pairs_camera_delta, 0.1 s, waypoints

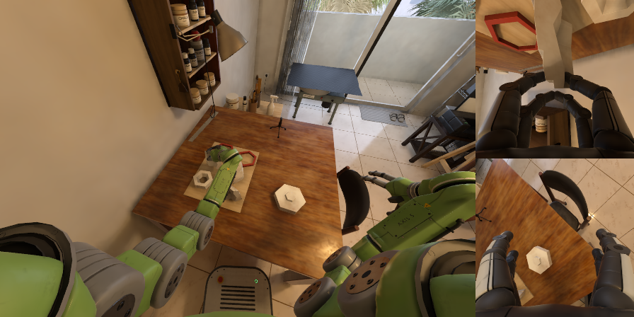R 531 128 588, 17 21 96, 45 85 -27, 126, tips 18 -74 147, 18 74 147, -18 74 147, -18 -74 147. L -141 -39 903, -46 -16 87, -84 40 -37, 19, tips 19 18 145, 18 -17 146, -18 -4 146, -18 4 146. Base. Camera 865, 0 -63 -78

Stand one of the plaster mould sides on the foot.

R: position x=-1 y=+0 z=-1 rotation rx=+0.0 ry=+0.0 rz=+0.0 index index_x=+0 index_y=+0 index_z=+0 middle middle_x=+0 middle_y=+0 middle_z=+0 | L: position x=+0 y=-4 z=-7 rotation rx=+0.1 ry=+0.0 rz=+0.0 grip=-15 thumb thumb_x=+0 thumb_y=-30 thumb_z=-18 index index_x=+0 index_y=+43 index_z=-29 middle middle_x=+0 middle_y=+42 middle_z=-35 ring ring_x=+0 ring_y=-42 ring_z=-35 | base forward=+0 left=+0 turn_left=+0.0
